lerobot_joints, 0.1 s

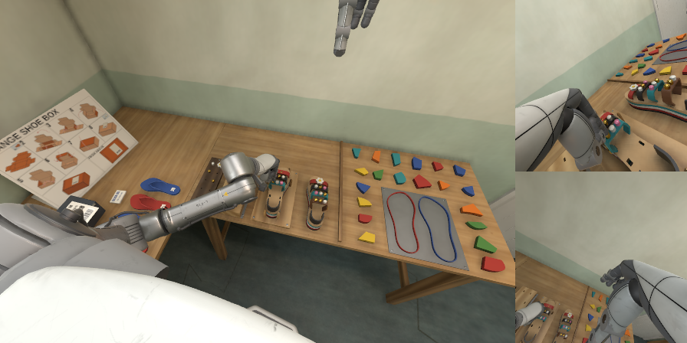R joints 111 35 -60 90 -102 101 -104, 543 68 624, 0 0 -100, 100 0 0, 104, tips 9 -10 133, 25 112 135, 7 113 135, -11 113 131. L joints 11 32 -36 110 10 -54 38, 589 180 102, 17 -14 -98, -95 23 -19, 0, tips 22 -47 87, 19 -51 134, 6 -47 80, -11 -43 71. Torso joints 883. Base. Head 24 52. Camera 119 31 763, 57 25 -78, 41 -91 0
{"right_j1.pos": 110.8, "right_j2.pos": 34.6, "right_j3.pos": -59.7, "right_j4.pos": 89.6, "right_j5.pos": -102.3, "right_j6.pos": 101.4, "right_j7.pos": -103.9, "right_grip.pos": 100, "right_thumb_x.pos": 8.8, "right_thumb_y.pos": -10.0, "right_thumb_z.pos": 133.1, "right_index_x.pos": 24.9, "right_index_y.pos": 112.2, "right_index_z.pos": 134.9, "right_middle_x.pos": 6.5, "right_middle_y.pos": 112.7, "right_middle_z.pos": 135.3, "right_ring_x.pos": -11.4, "right_ring_y.pos": 113.1, "right_ring_z.pos": 131.3, "left_j1.pos": 10.5, "left_j2.pos": 31.9, "left_j3.pos": -35.9, "left_j4.pos": 110.5, "left_j5.pos": 9.6, "left_j6.pos": -54.2, "left_j7.pos": 37.9, "left_grip.pos": 0, "left_thumb_x.pos": 22.5, "left_thumb_y.pos": -47.5, "left_thumb_z.pos": 86.7, "left_index_x.pos": 18.7, "left_index_y.pos": -50.7, "left_index_z.pos": 134.1, "left_middle_x.pos": 6.5, "left_middle_y.pos": -46.8, "left_middle_z.pos": 80.4, "left_ring_x.pos": -10.6, "left_ring_y.pos": -43.5, "left_ring_z.pos": 71.5, "t1.pos": 882.9, "forward.pos": 0.0, "left.pos": 0.0, "turn_left.pos": 0.0, "pan.pos": 24.2, "tilt.pos": 51.7}

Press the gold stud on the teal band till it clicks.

{"right_j1.pos": 110.9, "right_j2.pos": 34.5, "right_j3.pos": -59.7, "right_j4.pos": 88.9, "right_j5.pos": -102.3, "right_j6.pos": 101.3, "right_j7.pos": -104.4, "right_grip.pos": 100, "right_thumb_x.pos": 8.8, "right_thumb_y.pos": -9.9, "right_thumb_z.pos": 133.1, "right_index_x.pos": 24.9, "right_index_y.pos": 112.2, "right_index_z.pos": 134.9, "right_middle_x.pos": 6.5, "right_middle_y.pos": 112.7, "right_middle_z.pos": 135.4, "right_ring_x.pos": -11.4, "right_ring_y.pos": 113.0, "right_ring_z.pos": 131.4, "left_j1.pos": 10.2, "left_j2.pos": 31.5, "left_j3.pos": -36.4, "left_j4.pos": 108.6, "left_j5.pos": 9.7, "left_j6.pos": -53.5, "left_j7.pos": 37.6, "left_grip.pos": 0, "left_thumb_x.pos": 22.9, "left_thumb_y.pos": -48.0, "left_thumb_z.pos": 86.6, "left_index_x.pos": 17.8, "left_index_y.pos": -53.6, "left_index_z.pos": 135.0, "left_middle_x.pos": 6.3, "left_middle_y.pos": -47.1, "left_middle_z.pos": 79.9, "left_ring_x.pos": -10.6, "left_ring_y.pos": -43.5, "left_ring_z.pos": 71.4, "t1.pos": 881.2, "forward.pos": 0.0, "left.pos": 0.0, "turn_left.pos": 0.0, "pan.pos": 24.2, "tilt.pos": 51.7}
